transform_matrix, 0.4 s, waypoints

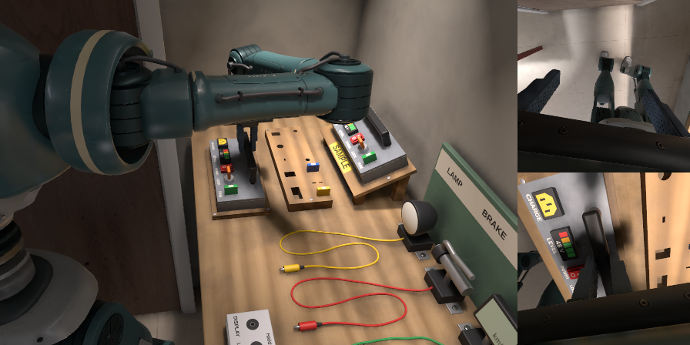R 413 -331 88, 0 -1 -100, 31 -95 1, 17. L 293 196 299, 0 0 -100, 0 -100 0, 110. Base. Camera -404 -463 650, 78 10 -61, 14 -99 2
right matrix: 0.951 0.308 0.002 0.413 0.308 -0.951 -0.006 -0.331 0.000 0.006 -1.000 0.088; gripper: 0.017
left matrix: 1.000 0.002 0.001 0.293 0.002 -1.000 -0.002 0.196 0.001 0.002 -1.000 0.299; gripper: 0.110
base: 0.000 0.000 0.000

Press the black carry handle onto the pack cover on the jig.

right matrix: 0.951 0.310 0.001 0.413 0.310 -0.951 -0.005 -0.331 -0.001 0.006 -1.000 0.076; gripper: 0.001
